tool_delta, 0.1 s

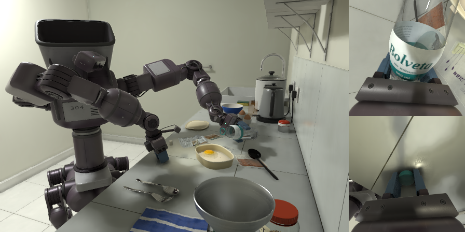R -60 432 948, 28 95 14, 41 1 -91, 32. L 302 367 1036, 58 38 -72, -39 91 16, 60. Camera 449, -1 26 97, 100 2 0

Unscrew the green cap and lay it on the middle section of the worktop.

R500500500500500500520 L500499500500500500497
